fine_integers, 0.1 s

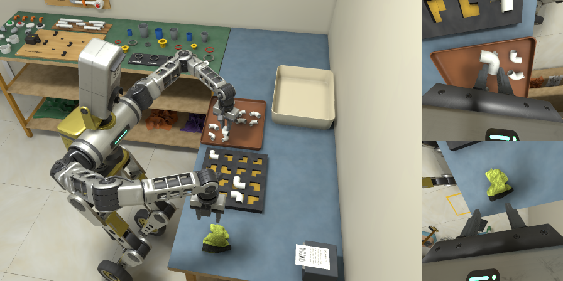R 533 -110 184, 0 0 -100, 97 26 0, 55. L 365 402 90, 0 1 -100, -100 9 1, 21. Base. Camera 855 -704 1292, -31 61 -73, 90 44 -2
53335,-10958,18375,-19137,-24889,-17,5467,36502,40235,8972,-21216,23158,125,2107,0,0,0

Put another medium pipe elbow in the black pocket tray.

53335,-10961,18385,-19134,-24888,-24,5467,38978,34318,8965,-22753,21676,-51,7,-3,0,-1
